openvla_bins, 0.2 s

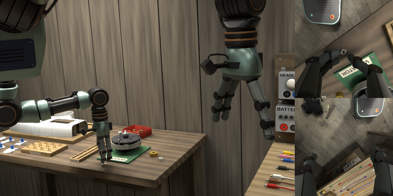R 185 47 694, 7 98 21, -39 -16 91, 126, tips 0 -75 146, 12 74 147, -12 74 147. L -164 224 1344, 7 98 21, -41 -16 90, 18, tips 0 18 146, 12 -17 146, -12 -17 147. Base. Camera 1323, -7 -98 -21

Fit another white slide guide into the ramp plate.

128 128 128 128 128 128 255 128 128 128 128 128 128 128 128 128 127 131 128 128 126 128 37 128 128 128 128 128 128 128 128 128 128 128 128
